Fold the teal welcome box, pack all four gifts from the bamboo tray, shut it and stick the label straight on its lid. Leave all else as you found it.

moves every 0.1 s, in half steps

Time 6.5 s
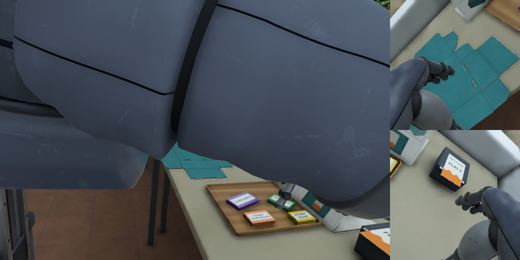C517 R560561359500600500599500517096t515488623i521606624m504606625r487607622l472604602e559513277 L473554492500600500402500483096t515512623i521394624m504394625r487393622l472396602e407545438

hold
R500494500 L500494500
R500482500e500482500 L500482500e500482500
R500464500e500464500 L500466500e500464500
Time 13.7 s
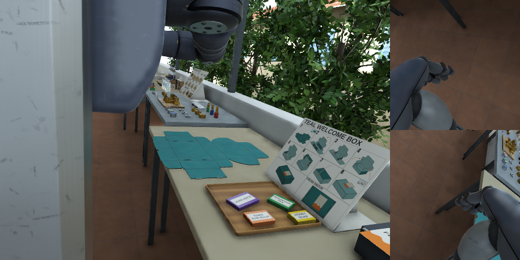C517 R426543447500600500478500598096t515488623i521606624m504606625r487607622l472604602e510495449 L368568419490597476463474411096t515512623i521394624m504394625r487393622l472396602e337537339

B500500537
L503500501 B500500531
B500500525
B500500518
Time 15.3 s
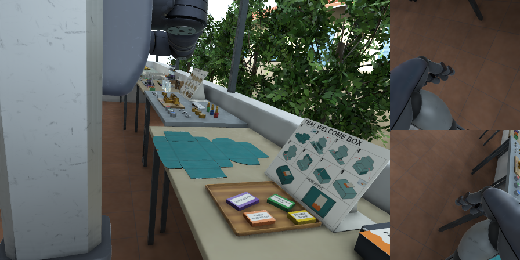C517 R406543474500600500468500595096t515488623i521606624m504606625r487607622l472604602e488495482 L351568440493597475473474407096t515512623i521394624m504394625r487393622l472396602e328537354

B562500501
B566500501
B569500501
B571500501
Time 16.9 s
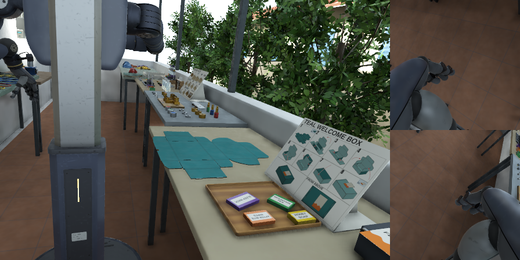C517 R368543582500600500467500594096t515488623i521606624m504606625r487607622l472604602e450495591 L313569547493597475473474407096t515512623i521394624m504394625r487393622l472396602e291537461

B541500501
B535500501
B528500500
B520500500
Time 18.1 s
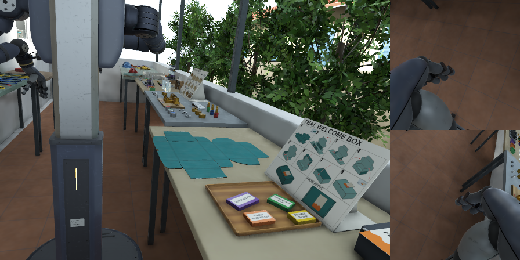C517 R370543600500600500474500597096t515488623i521606624m504606625r487607622l472604602e450495606 L313568569491597476467474409096t515512623i521394624m504394625r487393622l472396602e285537486

B500500458
B500500452
B500500447
R503500501 B500500441
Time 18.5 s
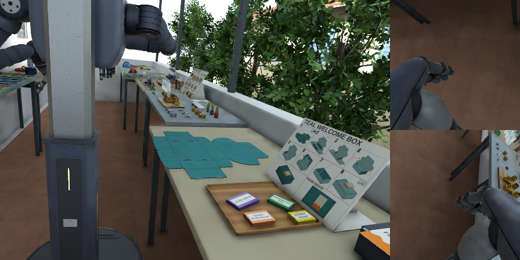C517 R386543603500600500489500599096t515488623i521606624m504606625r487607622l472604602e465495598 L325568581488597477454474415096t515512623i521394624m504394625r487393622l472396602e285537502

L503500501 B500500436
B500500431
B500500427
L502500499500502500500 B500500424
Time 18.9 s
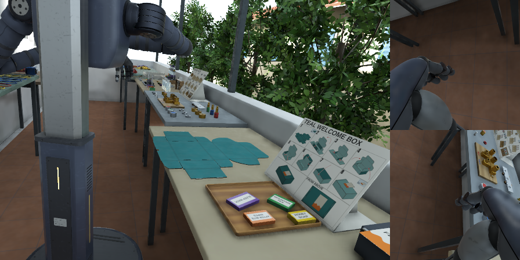C517 R409543603500600500510500600096t515488623i521606624m504606625r487607622l472604602e485495582 L345568595483597480437474427096t515512623i521394624m504394625r487393622l472396602e289537525

B500500421
B500500419
B500500416
B500500415
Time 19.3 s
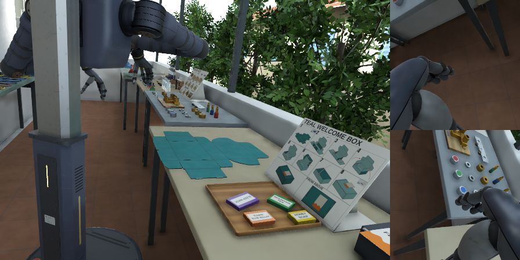C517 R432543598500600500530500595096t515488623i521606624m504606625r487607622l472604602e504495559 L368569604479597484422474442096t515512623i521394624m504394625r487393622l472396602e300537550

B500500414
B500500414
B500500414
B500500415
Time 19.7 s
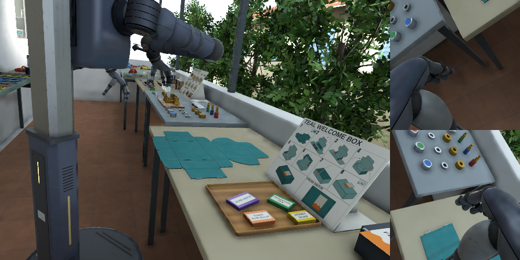C517 R458543586500600500554500584096t515488623i521606624m504606625r487607622l472604602e517495530 L397569608476597490410474464096t515512623i521394624m504394625r487393622l472396602e318537574

B500500417
B500500419
B500500422
B500500425
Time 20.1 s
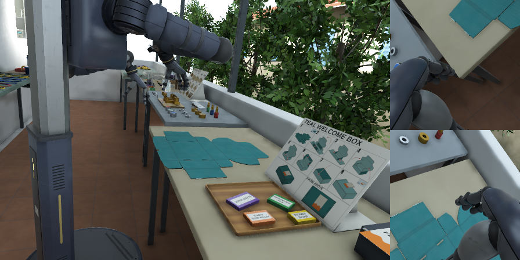C517 R481543567500600500574500567096t515488623i521606624m504606625r487607622l472604602e523495500 L428569604474597497404474489096t515512623i521394624m504394625r487393622l472396602e339537591

B500500429
B500500433
L498498501 B500500438
B500500443
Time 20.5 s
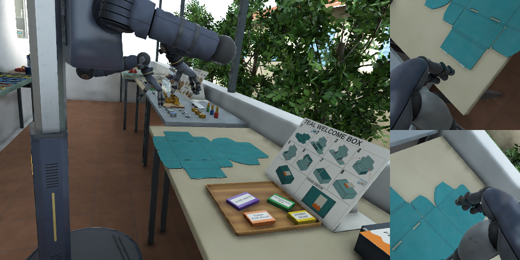C517 R494543550500600500586500551096t515488623i521606624m504606625r487607622l472604602e522495475 L449568597474597502404474508096t515512623i521394624m504394625r487393622l472396602e360537601

B500500448
B500500454
B500500461
L498500501 B500500468
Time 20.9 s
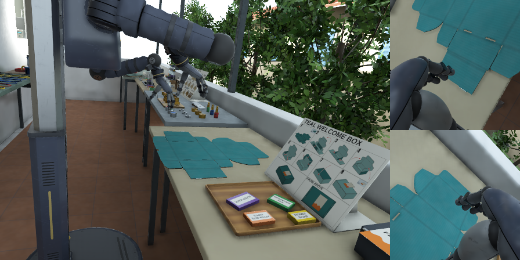C517 R500543537500600500592500540096t515488623i521606624m504606625r487607622l472604602e518495458 L462568589475597506406474521096t515512623i521394624m504394625r487393622l472396602e376537605

B500500474
B500500481
R499500503 L498500501500498500500 B500500488
B500500495
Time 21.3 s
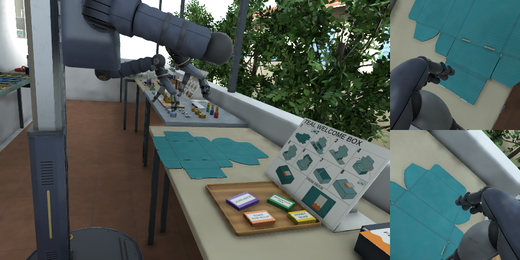C517 R502543532500600500594500535096t515488623i521606624m504606625r487607622l472604602e516495451 L467568586475597507407474525096t515512623i521394624m504394625r487393622l472396602e382537607

hold
hold
Lt503498501i500498499
Lt530479502i501490496m500493499r500498499
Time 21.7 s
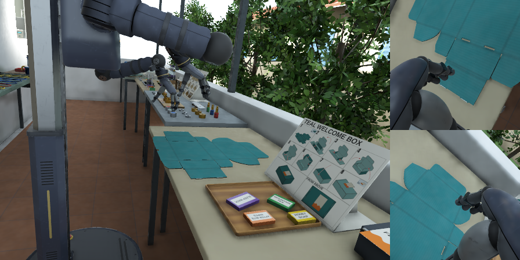C517 R502543532500600500594500535096t515488623i521606624m504606625r487607622l472604602e515495451 L467568586475597507407474525096t516512623i521394624m504394625r487393622l472396602e382537607

Lt555449491i503474485m500482496r499488496l498497498
Lt553423470i505467478m500469489r497480491l494491493
Lt518414455i504474478m500469485r496469480l490483485
Lt488436462i503484484m500475483r496477483l491484485
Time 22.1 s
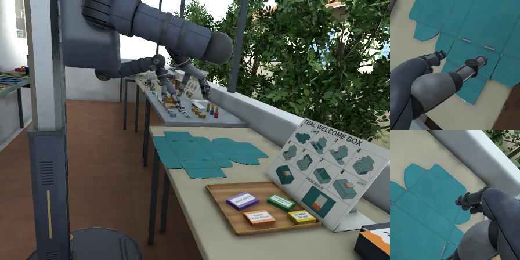C517 R502543532500600500594500535096t515488623i521606624m504606625r487607622l472604602e515495451 L467568586475597507407474525045t578419587i526361603m504358612r484364606l465384594e382537607

Lt479466480i501494493r498487489l494490489
Lt486488494i501497496m501493493r499494494
Lt493495498i500499499l498497496
Rt504502501i500502499 Lt495497499i500499499l499498497
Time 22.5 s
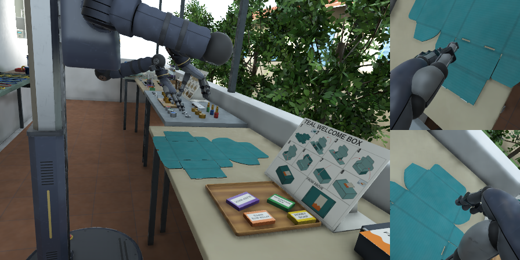C517 R502543532500600500594500535096t515488623i521606624m504606625r487607622l472604602e515495451 L467568586475597507407474525030t558398576i526359600m505347603r482355598l461379588e382537607

Rt531521502i501510496m500507499r500502499 Li500499498m500499499
Rt555551491i503526485m500518496r499512496l498504498 Lt498499499i500499498l500498497
Rt553577470i505533478m500531489r497520491l494509493 Li500498497
Rt517586455i504526478m500531485r496531480l491515487
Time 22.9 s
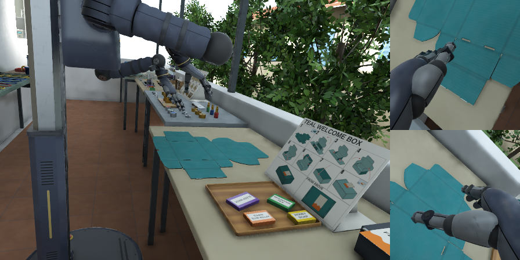C517 R502543532500600500594500535066t578552605i525634608m504633618r485624615l468609599e515495451 L467568586475597507407474525028t555396575i526360601m505347602r482355597l461380588e382537607

Rt488565462i503516484m501522486r496523483l491515485
Rt479534480i501506493m501511491r498513489l494510489
Rt485512494i501503496m500508492r499506494
Rt491505498i500501499l498503496
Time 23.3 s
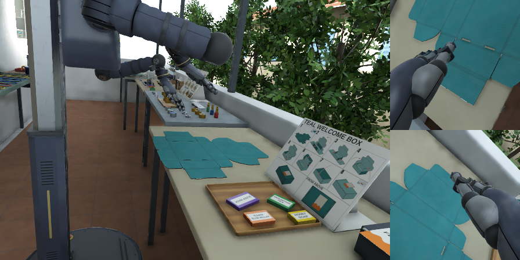C517 R502543532500600500594500535029t560601576i526641600m505650605r483643599l461619590e515495451 L467568586475597507407474525029t555396575i526359601m505347602r482355597l461379588e382537607

R503512477499494503500i500503496 L503504498
R508538433495482507500t498501500 L510510497500502500500
R512560396493474511500t499501500i500501498 L515514494500504500500
R512568382491470512500t500501499i500501499e479498355 L517514490500504500500
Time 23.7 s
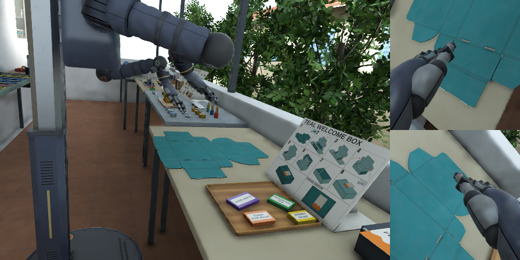C517 R504552517495600495588507547028t556603575i526641601m504653602r482645598l461620589e514497435 L469571585475597507407474526029t555396575i526359601m505347602r482355597l461379588e384538606

R511568383491468512500i500501499e467490360 L517514493500504500500
R509566388491468512500t501500500e456488368 L516516495500504500500
R509568388491470512500t501499500i501501498e448486378 L514518496
R510568390492470514500e444482391 L514516496500502500500l499498497
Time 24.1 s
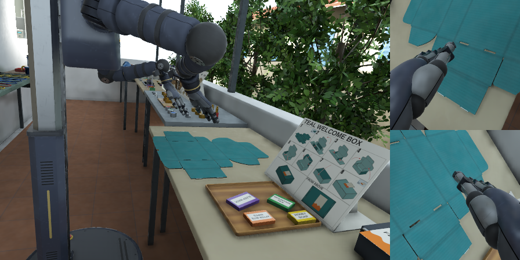C517 R506567492488598486573518566029t558603574i526641600m504653602r482645598l461620589e505494407 L472574584475596507408474528029t555396575i526359601m505347602r482355597l461379588e387539605

R511572395494472513500t499501500i500502497e446486415 L514522496502504499500
R510578409494476510500i500501499e459494445 L514538496
R507586436494482506500i500501499 L510560497499502498500
R504592470t499500500i500501499 L504580500
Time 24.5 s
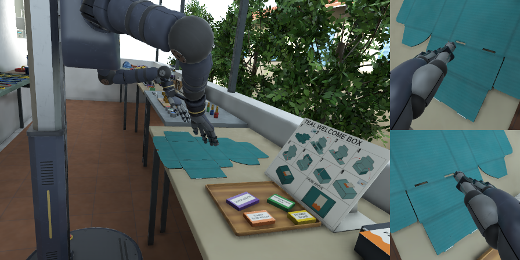C517 R507581476484597481561525575028t556604574i526641600m504653602r482645598l461620589e497493394 L475582583475597508408474530029t555396575i526359600m505347602r482355597l461379588e388541602

R500576493498498501500i500501498 L500574500
R500540500i500502497 L498540501
hold
hold
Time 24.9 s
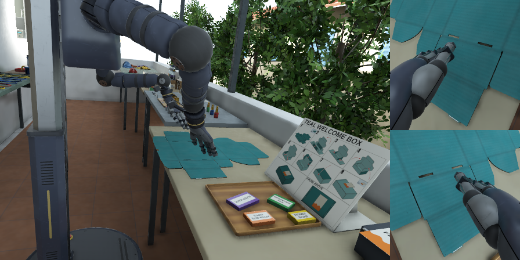C517 R507592475484597480560526576028t555604574i526640601m504653602r482645598l461620589e497498396 L475592584476597508408474530029t555396575i526359600m505347602r482355597l461379588e387543600

hold
hold
hold
R501500502l500503497
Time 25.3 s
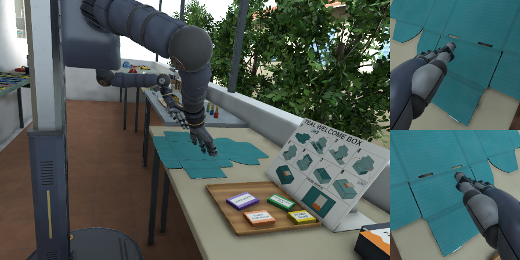C517 R507592475484597480560526575028t555604574i526640601m504653602r482645598l461620589e497498396 L475592584476597508408474530029t555396575i526359600m505347602r482355597l461379588e387543600

hold
hold
R500528500l499502498 L499530498
R499558498l499502497 L499558498
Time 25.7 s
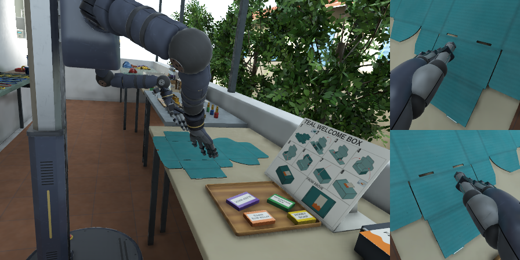C517 R507596475484597480560526575028t555604574i526640601m504653602r482645598l460623585e497499397 L475596583476597508408474530029t555396575i526359600m505347602r482355597l461379588e387543599

R496566498 L499566498
R496554498l500499500e502524515 L496554498
R481530490 L480532489
R461512481 L458514480
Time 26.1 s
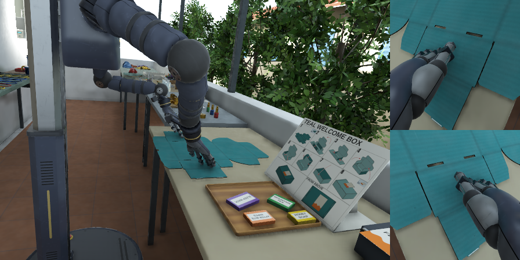C517 R505604473485597481561524576030t555604574i526641600m502657597r482645598l460622585e497504399 L472604582477597508408476530031t555396575i526359600m502343597r482355597l460379588e385545596

R448508475m502498503 L448508475
R447506473i501503496 L446504474i501498497
R447504473m503496505 L446504474i501498496m503504506
R446504474498498504500i501502496m503495506 L447504476i502498496m504505506
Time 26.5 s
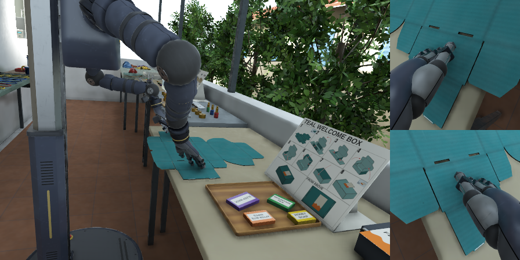C517 R495605469485597481561524576031t555604574i526642599m504658596r482645597l460622585e491505394 L462605577478597508407477530031t555396575i526358599m503342596r482355597l460379588e374543595

R446504474i501502496m502494507 L447504476i502497496m504507509
R450502474i501502497m502494507 L449504476i501497495m503508509
R467502482i501502496m502494508 L465504483i501497495m503508509e476496491
Ri501501497m501494508 Li500499499m503509509
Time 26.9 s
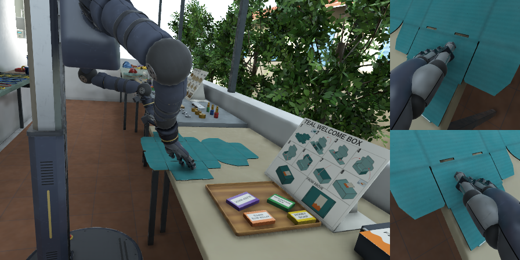C517 R487604465485597481560524576030t555604574i527642599m505657597r482645597l460622585e487505389 L454604573478597508407477530031t555396575i527358598m504344599r482355597l460379588e366541594

Ri500500499m501493509 Lm503508509
Rm501491510 L497506502
R495504496 L493506500i500499498
R480506489i500503496m501492509 L480506493m502509509
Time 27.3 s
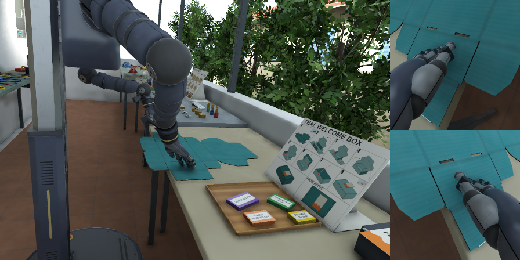C517 R487604465486597482560523576028t555604574i527640602m505655600r482645597l460622585e487505389 L454604573479597508407477530030t555396575i527358599m505345599r482355597l460379588e366541594

R466506481m501490510e495498496 L467506487m502509510
R457506478m501490511 L459506485i500500499
R457506478i500504496m501489511 L456506484m502509510
R456506477m501490511 L459506485i500499499m502510511
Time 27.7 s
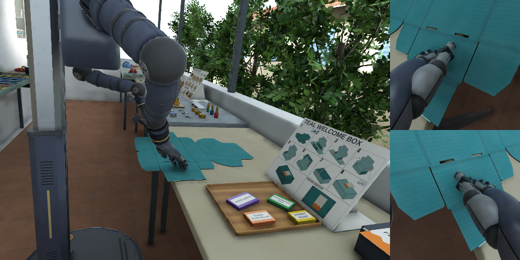C517 R479604462486597482560523577029t555604574i526643599m505654600r482645597l460622585e484505387 L446604570479597508407478530029t555396575i527360602m505345600r482355597l460379587e360538593

R460506479m501489511 L461506485i500499499
R473506486i500501498m501489511 L473506490i500499498m501510511
Li500498498m501510510l500497497
Ri500499500m501489511 Li500499498m501509510
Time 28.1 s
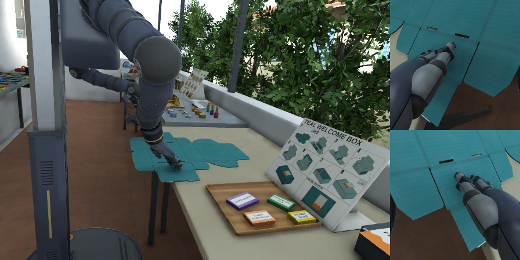C517 R475604460486597482560522577030t555604574i527644596m505654601r482645597l460622585e482505385 L443604568479597508407478530029t555396575i527359601m505346601r482355597l460377586e356536592

R496508493494502506500 L494508501i500499498
Li500499498m501510510
Ri500501500m500489511 Li500499499m501512511
R497506495 L496508500i500496494m501511510l500501500
